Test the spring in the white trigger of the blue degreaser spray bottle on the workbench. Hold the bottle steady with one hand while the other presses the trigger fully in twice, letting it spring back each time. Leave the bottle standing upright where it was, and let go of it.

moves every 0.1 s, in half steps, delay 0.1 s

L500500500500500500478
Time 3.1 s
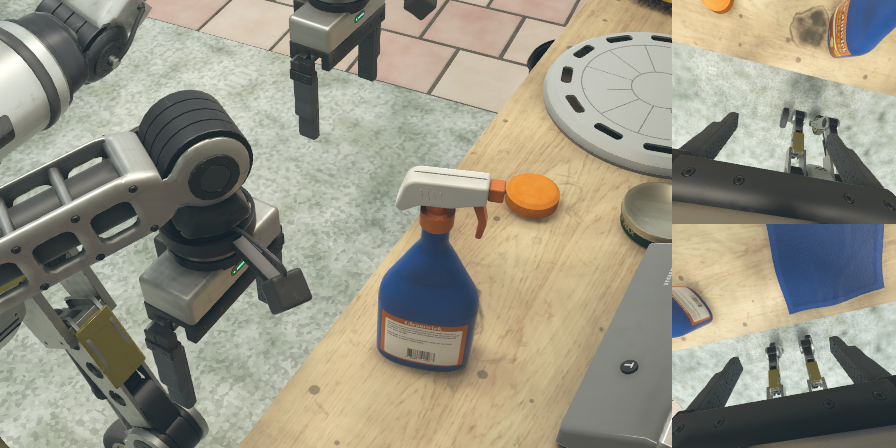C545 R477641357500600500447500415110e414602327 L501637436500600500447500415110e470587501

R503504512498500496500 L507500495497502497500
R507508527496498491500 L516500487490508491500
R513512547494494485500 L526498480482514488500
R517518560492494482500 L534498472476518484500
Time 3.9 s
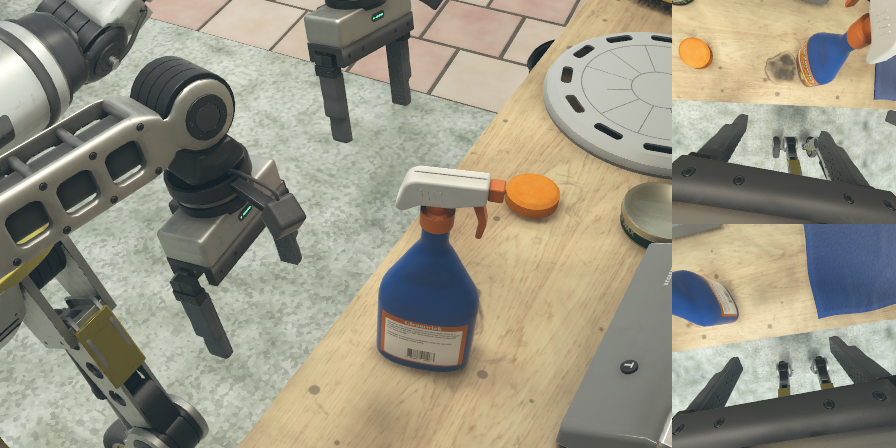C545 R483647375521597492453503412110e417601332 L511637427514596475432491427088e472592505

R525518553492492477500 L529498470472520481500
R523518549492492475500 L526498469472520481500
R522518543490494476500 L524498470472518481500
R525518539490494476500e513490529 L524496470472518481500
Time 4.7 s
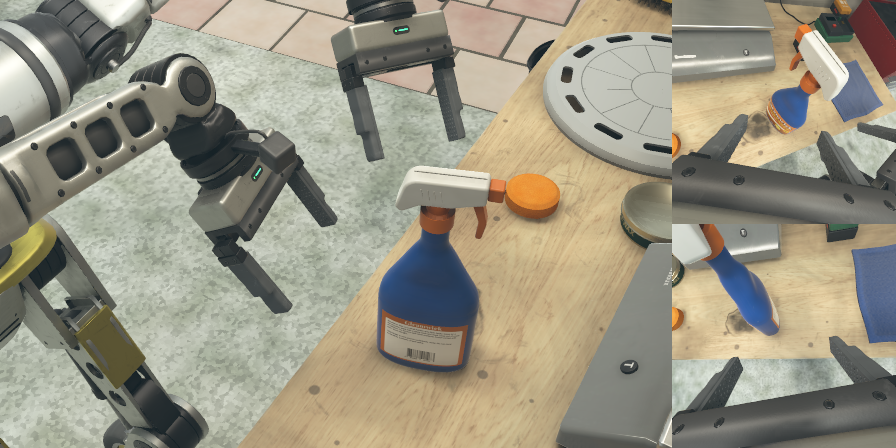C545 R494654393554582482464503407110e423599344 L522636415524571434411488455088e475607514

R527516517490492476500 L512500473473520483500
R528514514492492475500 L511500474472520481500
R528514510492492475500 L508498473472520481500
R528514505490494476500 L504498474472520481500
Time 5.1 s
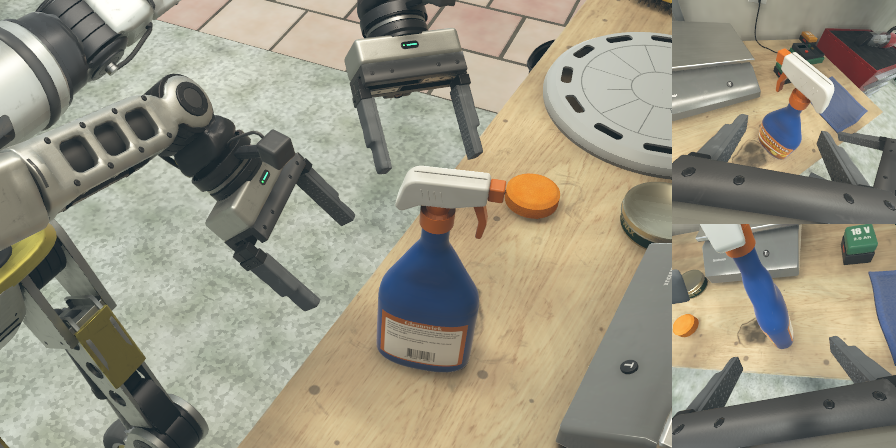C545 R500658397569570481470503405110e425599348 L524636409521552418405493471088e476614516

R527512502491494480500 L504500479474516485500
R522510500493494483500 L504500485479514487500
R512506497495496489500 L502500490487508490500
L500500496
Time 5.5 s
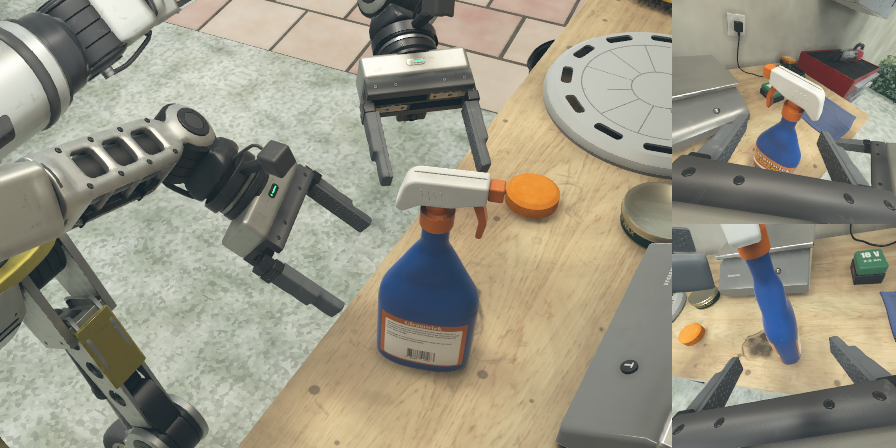C545 R505660397579558480475500403110e427601350 L525636404516536408402499483088e478620516

R502500499
hold
R500500500500500500490
R514510498 L500500500500502500500
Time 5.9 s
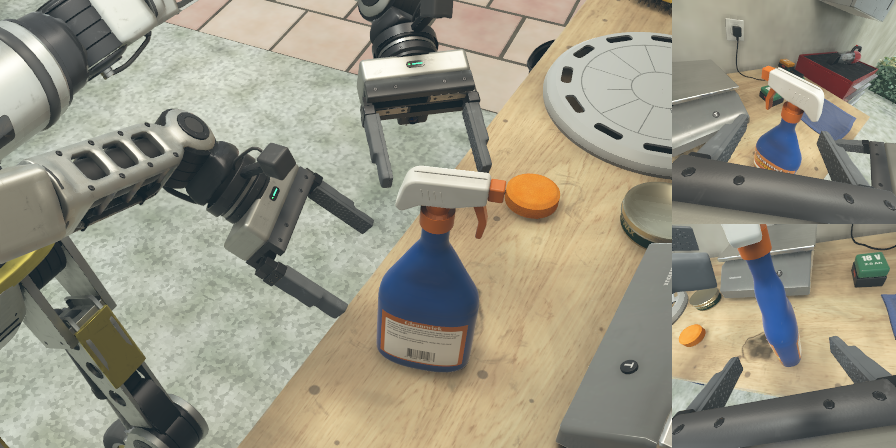C545 R505660397579557480475500403110e427601350 L525636404516534407401500483088e478621516

R538524492
R557538486
R565546483
R559542486
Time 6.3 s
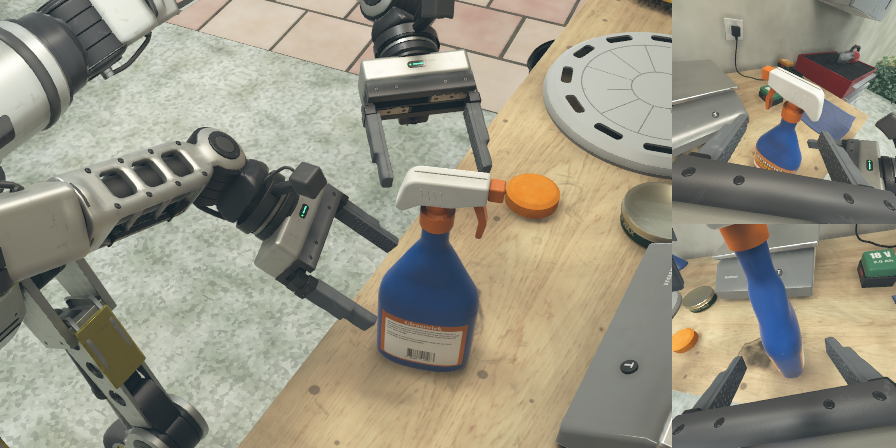C545 R514666395579557480475500403100e430606352 L525636404515534407401500484088e478621516

R552536489
R538526492
R525518493
R514508496
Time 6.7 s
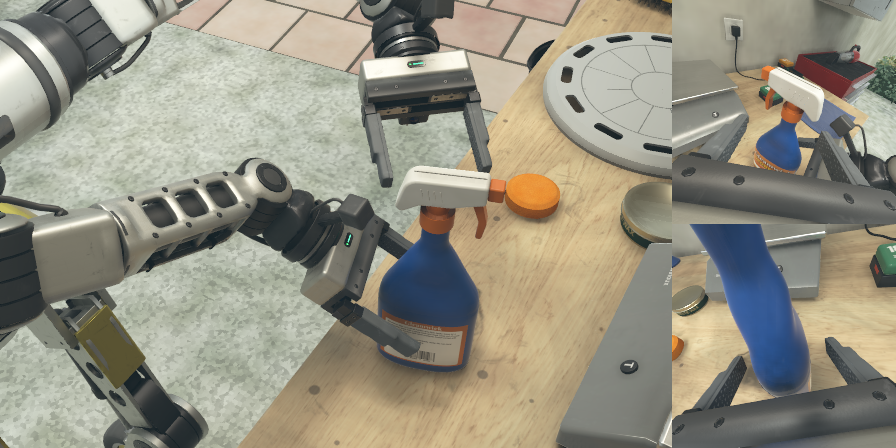C545 R524673392579557480475500403100e434614355 L525636404515534407401500484088e478621516

hold
R500500500
hold
R499500498500500500460
R499500498500500500460
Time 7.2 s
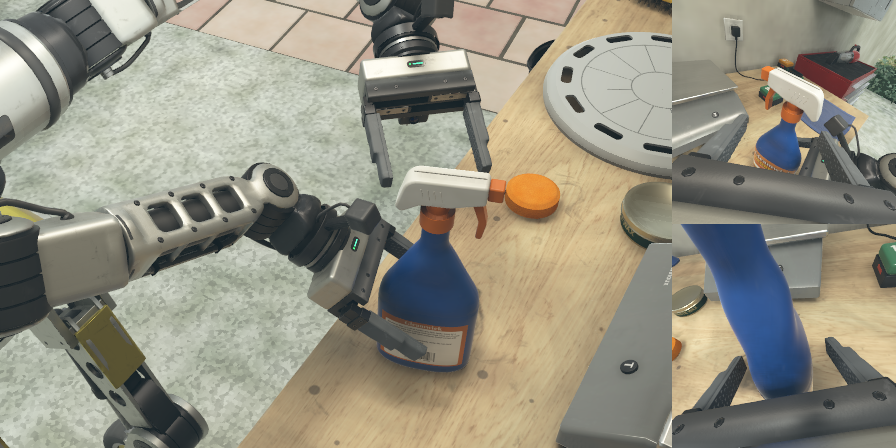C545 R525674392579557480475500403100e435615355 L525635404515534407401500484088e478621516

R500500500500500500465
hold
hold
hold
L507512465500498500500
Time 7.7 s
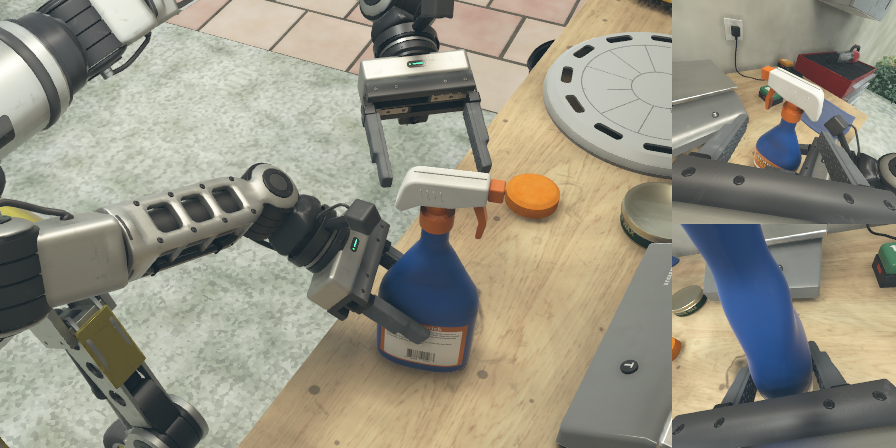C545 R525674392579557480475500403056e435615355 L525635404515534407401500484088e478621516

L513526434
L514530425500498500500
L513524438
L508516453
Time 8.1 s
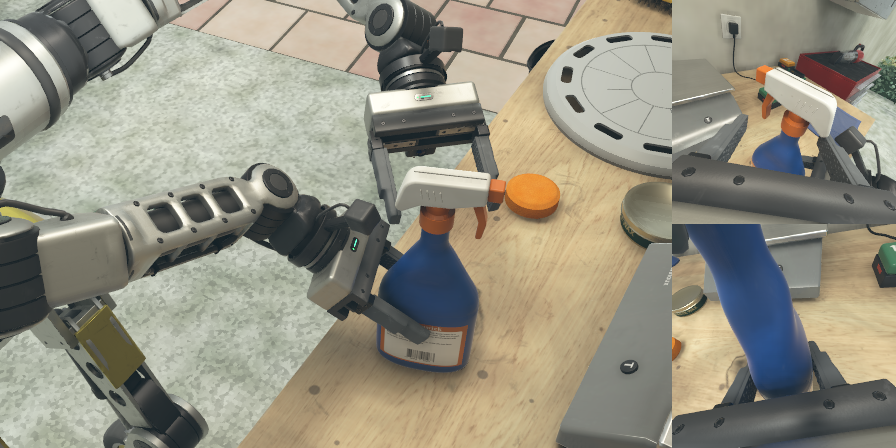C545 R525674392579557480475500403056e435615355 L527640393516534407401500483088e484618508

L505512470
L503506486
hold
hold
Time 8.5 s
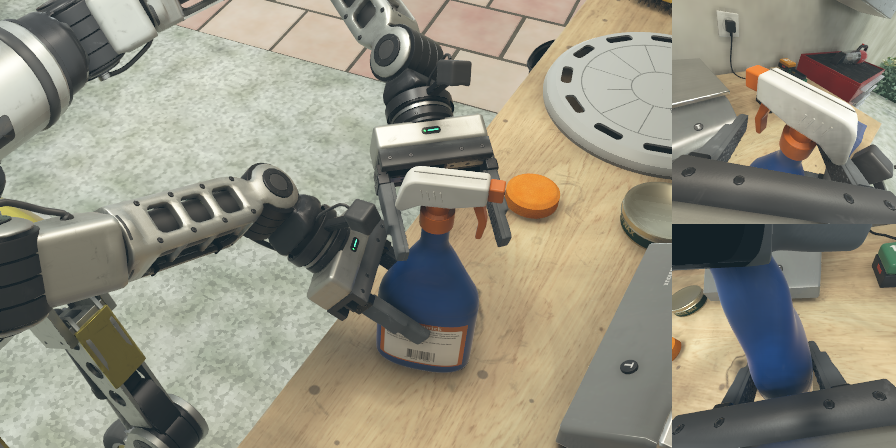C545 R525674392579557480475500403056e435615355 L528642386516534407402500483088e488617501

hold
L500500500500500500460
L500500500500500500460
L500500500500500500463
hold
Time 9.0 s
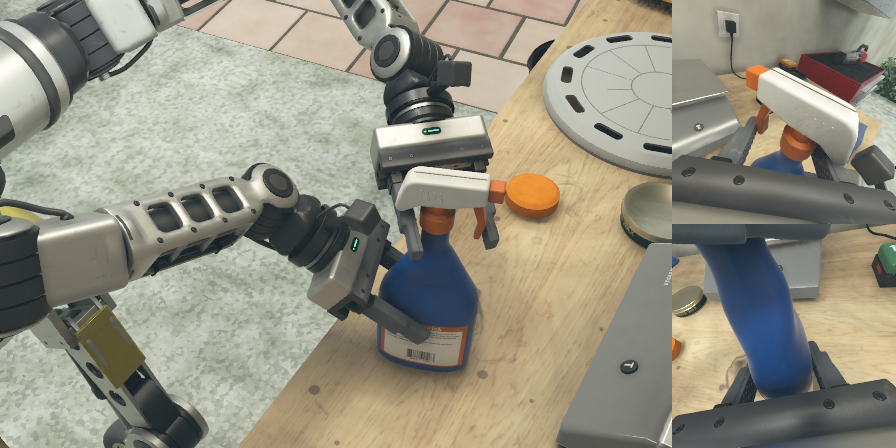C545 R525674392579557479475500403056e435615355 L528643386517534407402500482053e488617501

hold
R498500501500498500500
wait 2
L503498501501500497530
hold
L497498499500502500500
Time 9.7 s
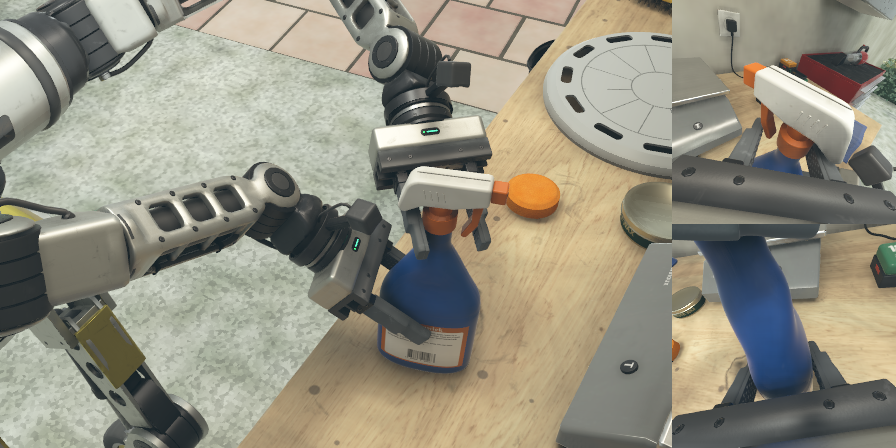C545 R525674392579557479474500403056e435616356 L528643386518534408402500481059e487616501

hold
hold
hold
L500500500500500500461
hold
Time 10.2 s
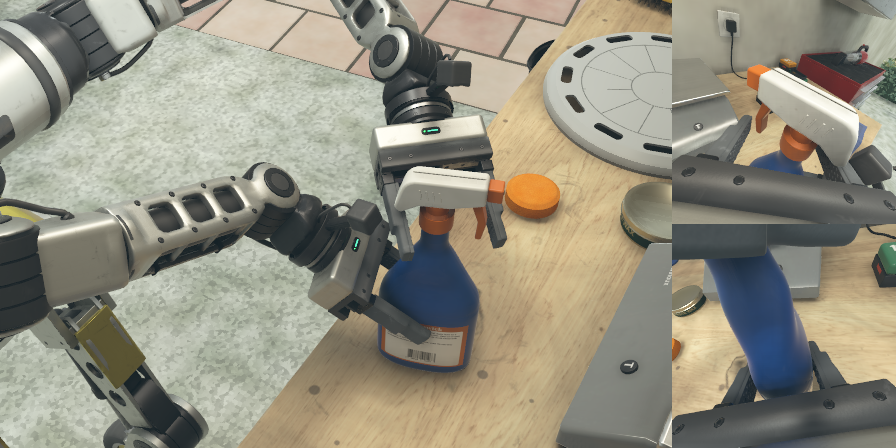C545 R525674392579558480475500403056e435615355 L528642386517534408402500482079e488616501

hold
hold
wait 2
L503498501501502497539
hold
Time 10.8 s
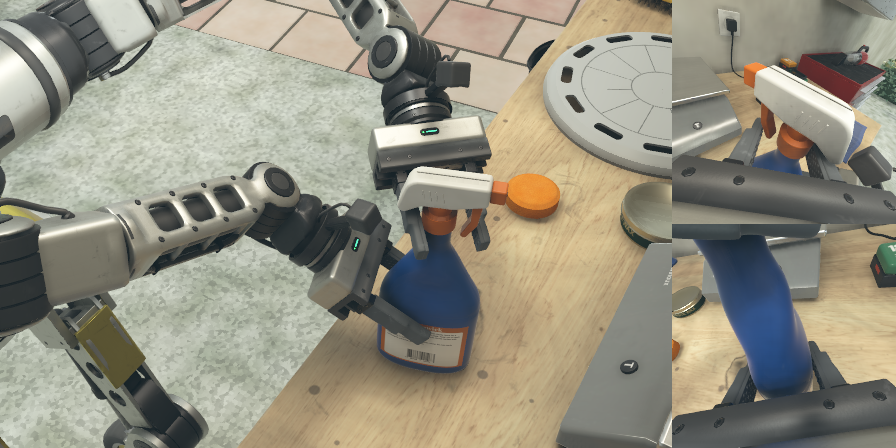C545 R525674392579557479474500403056e435616356 L528643386517534408402499482049e487616501

hold
hold
hold
hold
R500500500499500498540 L496490526
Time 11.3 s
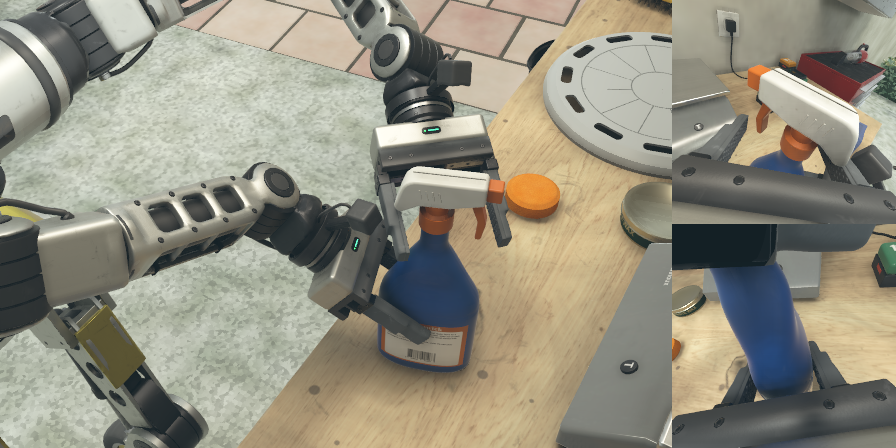C545 R525674392579558480475500403056e435615355 L528642386517534408402500482088e488616501

R496498502499500498540 L491480551
R479486507499500498540 L488474568
R461472510500500500540 L485474572
R441454514500500500540 L485470576
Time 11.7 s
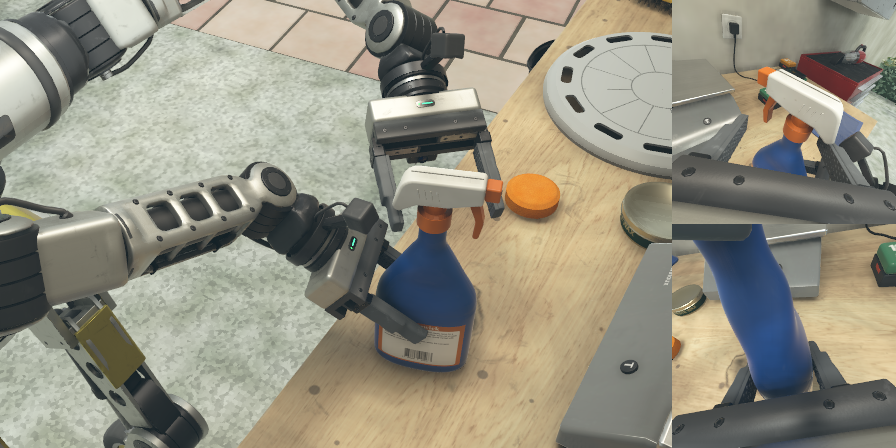C545 R523673393579558479475500403064e434614355 L527639395517535408402500482088e483618509

R428450520500500500515 L484468574498500501500
R423444518 L485470563
R423446518 L490474548
R435454515 L495490528
